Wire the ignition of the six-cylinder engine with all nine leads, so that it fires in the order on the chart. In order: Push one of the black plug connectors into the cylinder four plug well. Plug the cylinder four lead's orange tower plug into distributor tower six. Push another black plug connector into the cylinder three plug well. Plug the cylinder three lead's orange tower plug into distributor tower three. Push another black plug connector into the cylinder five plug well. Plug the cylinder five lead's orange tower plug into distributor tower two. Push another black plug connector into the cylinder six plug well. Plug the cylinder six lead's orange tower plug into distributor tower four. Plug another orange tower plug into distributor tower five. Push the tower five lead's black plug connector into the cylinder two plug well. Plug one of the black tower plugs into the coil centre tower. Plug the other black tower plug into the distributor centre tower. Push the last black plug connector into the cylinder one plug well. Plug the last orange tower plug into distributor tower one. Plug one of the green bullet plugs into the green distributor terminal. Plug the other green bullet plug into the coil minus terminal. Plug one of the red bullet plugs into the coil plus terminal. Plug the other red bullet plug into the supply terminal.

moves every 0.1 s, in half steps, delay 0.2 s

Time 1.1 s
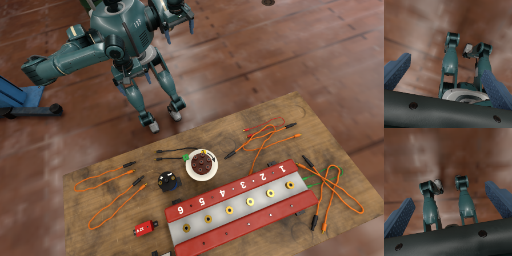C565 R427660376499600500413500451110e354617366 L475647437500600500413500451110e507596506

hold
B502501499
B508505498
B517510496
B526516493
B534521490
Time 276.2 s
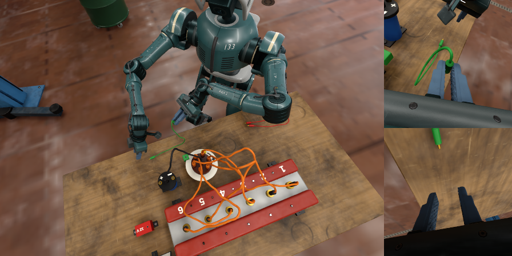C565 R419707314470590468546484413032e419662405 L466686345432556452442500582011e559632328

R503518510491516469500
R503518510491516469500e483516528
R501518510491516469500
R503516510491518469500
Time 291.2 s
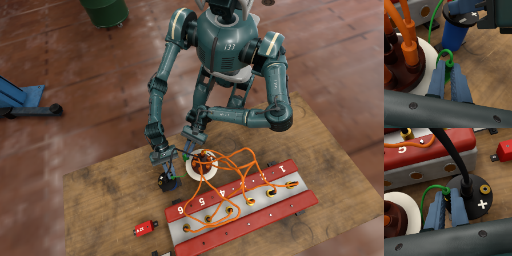C565 R465698285525565428406498465010e443684396 L478703310458553426413500549011e565644326

L500534500
L500530500507502496500
L500516500e500490500
L500500500
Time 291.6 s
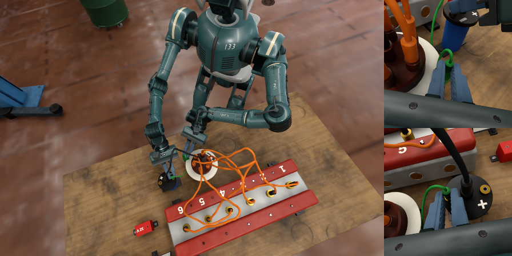C565 R465698285525564428406498465010e443684396 L478704310458551425413500549011e565646326

L500496500
hold
R498506501502502499500
hold
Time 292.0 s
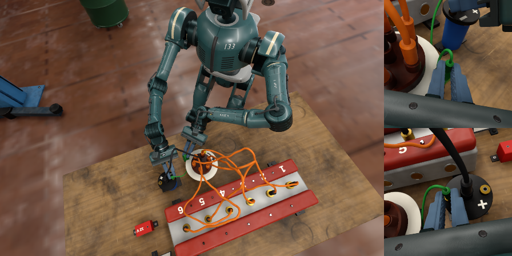C565 R465698285526565428406499465010e443683396 L478704310458555428413500550011e565643326

hold
L501500502
R498506501502500501510 L501504502500500500510
L501506502
R500502500500500500500 L502506499500500500500
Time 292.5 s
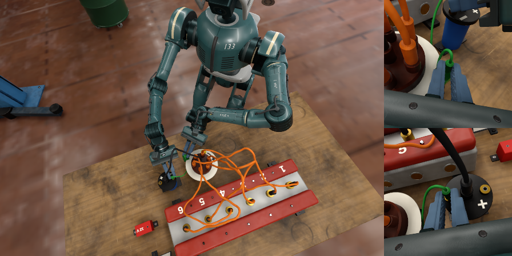C565 R465698285526565428406499466010e443684396 L478704310458555428413500550011e565643326

hold
hold
R495496504 L501498504
R494492508 L504492507
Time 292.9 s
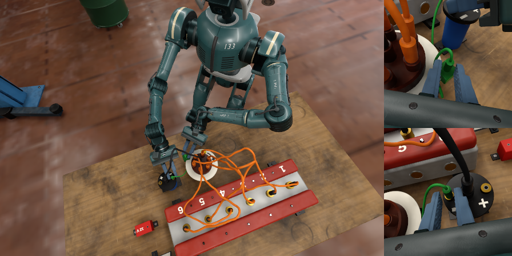C565 R465698286526565429406499465020e443684396 L478704310458555427413500550020e565644326

R489482518 L508482514
R485476527 L513474523
R470474532 L518466532
R455474532 L520460538e511474501
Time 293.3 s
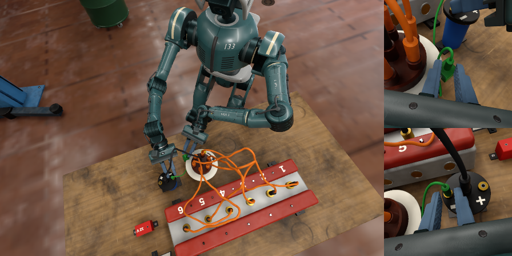C565 R464696287525565428406499466020e441684397 L479703312458555428413500550021e566643325

R437478525 L522456539e509470503
R422486513 L521460535e507474504
R416488500 L516472524
R417490494 L508484514
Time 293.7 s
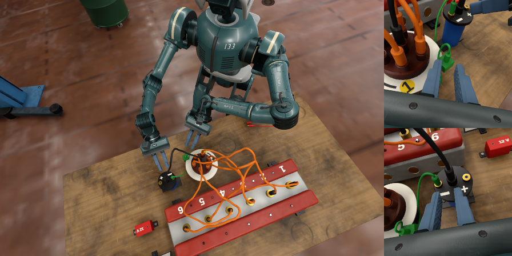C565 R455691294525565429406499466020e434685402 L483694319458555428413500550021e568638326

R420494499
R426498510
R438506536 L500500500
R450516561
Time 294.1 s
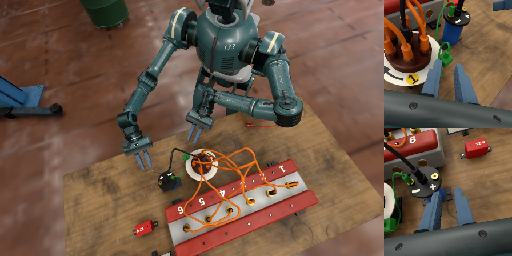C565 R437689294526565429406499465020e429680403 L486690323458555428413500550021e569635326

R460524575
R470524574
R481518554
R489510533
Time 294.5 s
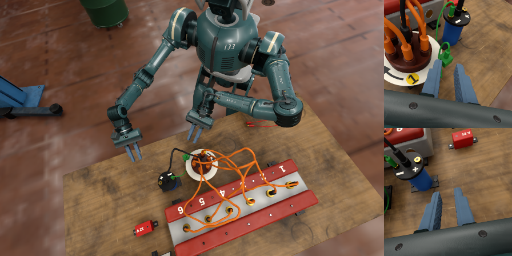C565 R426692305526565429406499466020e422685413 L486690323458555428413500550021e569635326

R496506514500500500500
hold
hold
hold
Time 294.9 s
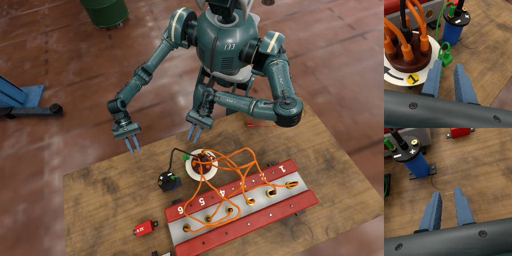C565 R423694314526565429406499466020e419689421 L486690323458555428413500550021e569635326

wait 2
B500499502
B501495507
B502491512
B503487517
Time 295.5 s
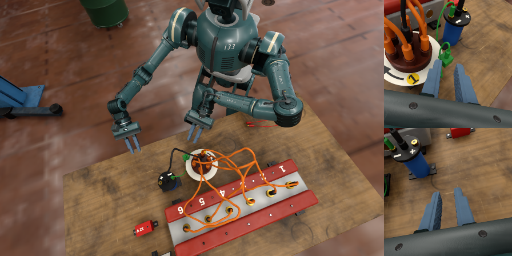C565 R423694313526565429406499465020e419689421 L486690323458555427413500550021e569635326

B504484522
B505481526
R500500500 B506478530
B507475534
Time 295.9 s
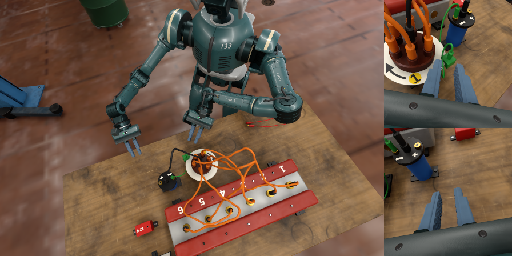C565 R425694309530565430408499460020e415689417 L487690322463555425411500545021e570635330

B508472539
B508470542
B509468545
B510466547
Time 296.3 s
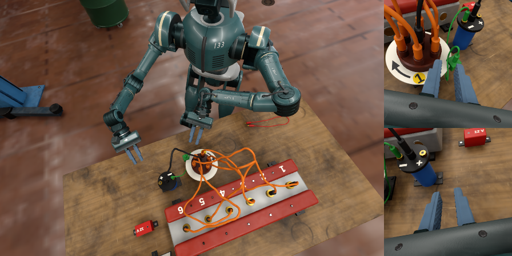C565 R428694301537565434413499451020e408689407 L488690321471555422406500535021e570635336

B510464549
B510463551
B511462553
B511462554
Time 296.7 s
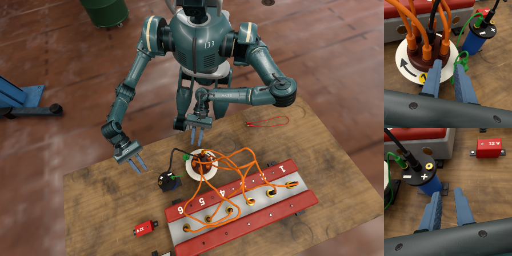C565 R434694291546565440421499439020e399689393 L491690319482555418402500521021e570635346

B512461554
B511461553
B511461553
B511463552
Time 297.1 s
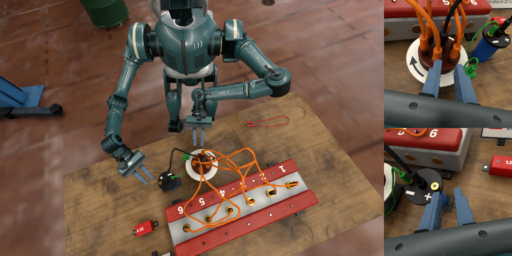C565 R443694280555565448432499427020e391689376 L494690317496555416400500505021e568635357

B511464551
B510465549
B509466547
B509468544
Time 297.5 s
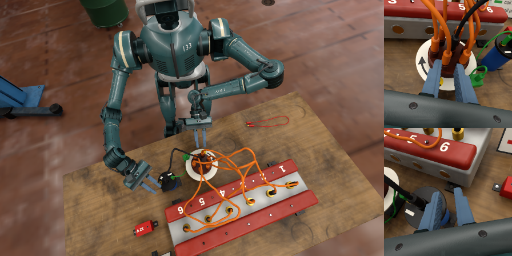C565 R452694272563565457444499417020e386689358 L497690316509555417401500490021e564635367

B508471540
B507473537
L500500500 B506476534
B506479529
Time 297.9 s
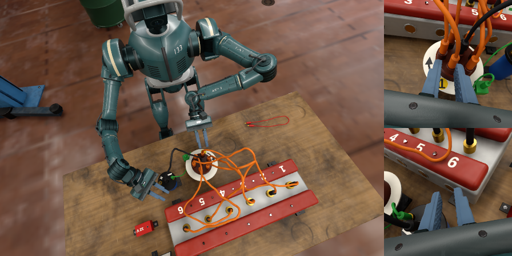C565 R461695266568565466455499411020e385689343 L500690316519555419403500477021e559635375

B505482525
B504485520
B503489516
B502492511
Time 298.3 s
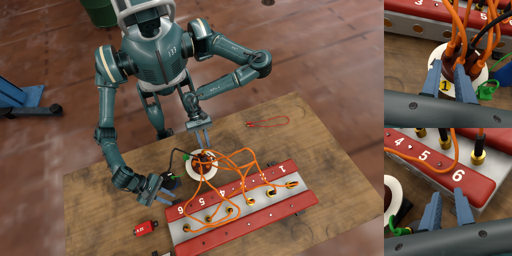C565 R467695263570565471463499407020e385689332 L502690316526555420405500469021e556635380

hold
hold
hold
hold
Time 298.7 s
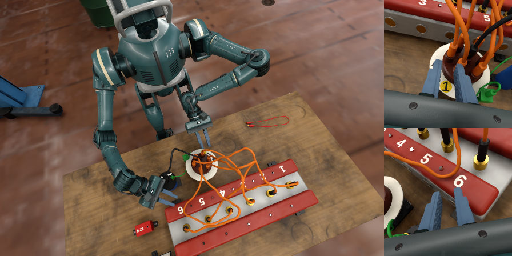C565 R469694262571565473465499406020e385689328 L502690316528555421406500466021e554635381

hold
R492490502 L505502503502498501500
R485478507 L510504505504496505500
R472458511 L521506513508494512500
R458444515 L529510519514490519500
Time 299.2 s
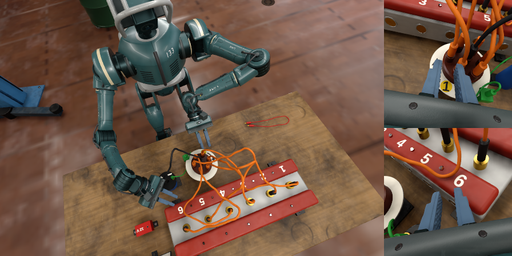C565 R469694262571565473465499406020e384689328 L503690316528555422406500466021e554636382

R449428519 L537514524517486522500
R444422521 L542516527518484526500
R440426522502502501500 L544516528521484527500e534500550
R435438522503506503500 L542516527520484525500
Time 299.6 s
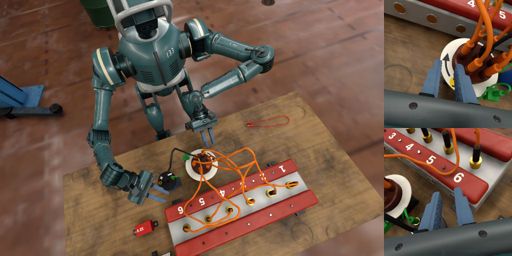C565 R461683265571565473465499406020e378685328 L509692319526565429409492459021e560637388

R425454523506512505500 L542516527520484525500
R414468526509520508500 L542516527520484525500
R408480526512524511500 L542514527520484525500
R404488527512526511500 L540514528518484526500
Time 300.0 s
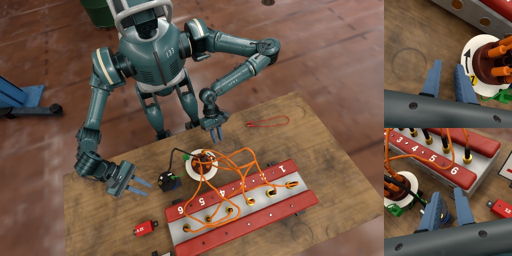C565 R446669270568567471460500408020e369680328 L518696326520579443417482447021e567638399

R404492527514528511500 L540514528518484526500
R406490526514528512500 L540514530520484525500
R406488526512526513500 L540514528520484525500
R402488528512526513500e435464532 L540514528520484525500
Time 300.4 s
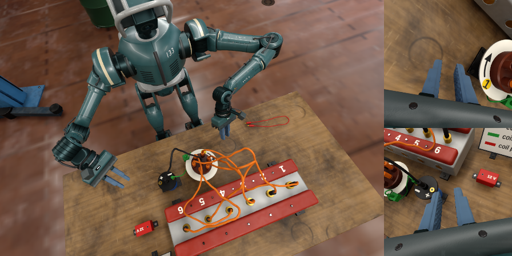C565 R426666276556575464443504418020e356677332 L526699332509590456428476435021e572640409

R400488528512528513500e427454541 L540512528518484526500
R400488528512528511500e425446550 L537510526518486526500
R404488527514528511500e429442555 L537512526520486525500
R404488527514526512500 L539512526520484525500
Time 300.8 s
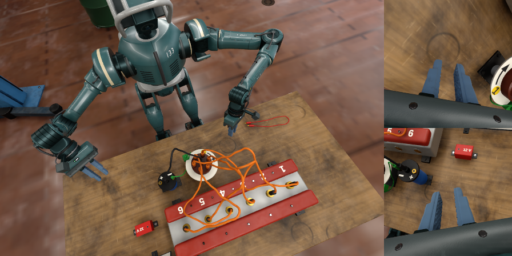C565 R405663282541583461427505432020e342669339 L535702338496595470442474423021e575642418

R404488529512526513500 L540510528520484525500
R404490529512528511500 L540510528520484525515
R412490527512526511500 L540510528520484525500
R427490522509520510500 L539510526520484525500e502500514
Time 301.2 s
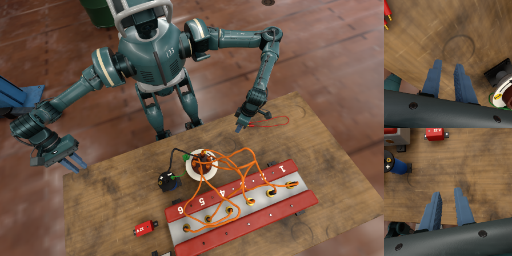C565 R384660288526589462414503448020e329658351 L543704343480596483456476414021e576645424

R448492516506514507500 L539512526520484525500
R468496512504508505500 L539510526520484525500
R485498507502504501500e493480512 L539508526520484525500
Re499506496 L539508526520486525500
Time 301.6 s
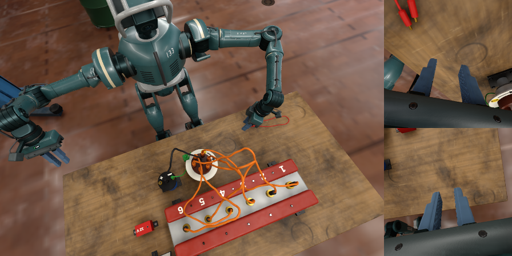C565 R368658293514593465407500463020e322646363 L551706349463593494471482406036e577646427

R501502498500500500500 L537510524518486524500
L537512524518486524500
R500500500 L531518520517488520500
L523526514513490515500
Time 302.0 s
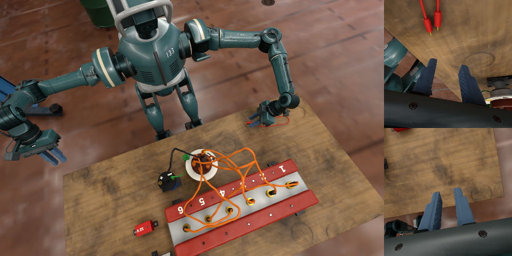C565 R366658293513593466407500464020e321644365 L560708355446584501484492402036e577648426

L513538509507494508500
L507542504503498503500
L502534501
L500522500
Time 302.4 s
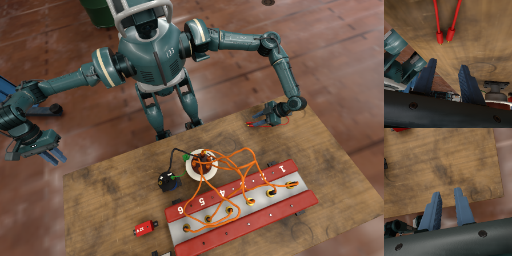C565 R366658293513593466407500464020e321644365 L565714358436577504492499400036e576652424

L500512500
hold
hold
hold
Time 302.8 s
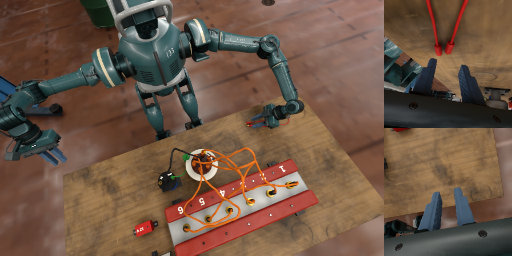C565 R366658293513593466407500464020e321644365 L565719358436576505492500400036e576654422

hold
L510508493501500498500
L519518486501500496500
L517524487499502496500
L512524492499502496500
L507524496
